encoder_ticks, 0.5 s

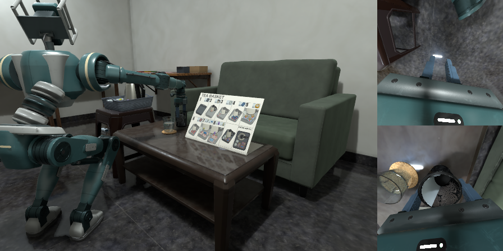R joints 72 58 -76 52 -97 83 -78, 520 -533 501, 1 0 -100, 95 -32 1, 85. L joints 95 63 -85 126 97 -96 112, 359 239 641, 0 0 -100, -75 66 0, 27. Torso joints 25. Base. Camera -919 -792 817, 96 14 -26, 14 -99 -1
2866,2704,1184,2642,947,2988,1165,85,3128,2766,1079,3481,3153,955,3323,27,25,0,0,2048

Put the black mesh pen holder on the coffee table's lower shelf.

2882,2673,1183,2807,927,3029,1360,82,3128,2766,1079,3482,3153,955,3323,27,25,0,0,2048
